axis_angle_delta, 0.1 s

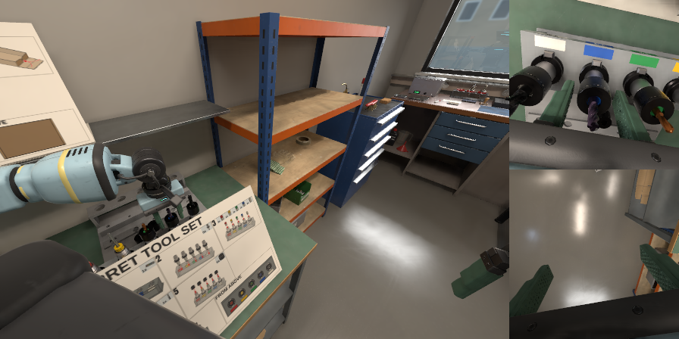R 319 -279 303, 0 1 -100, 17 99 1, 110. L 374 402 144, 0 0 -100, -86 51 0, 49. Base. Camera 116 30 603, 76 28 -58, 34 -94 0

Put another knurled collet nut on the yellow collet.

right position: 0.0 0.0 0.0
left position: 0.0 0.0 0.6; rotation: 0.13 0.45 -0.88 0.1
base: 0.0 0.0 0.0
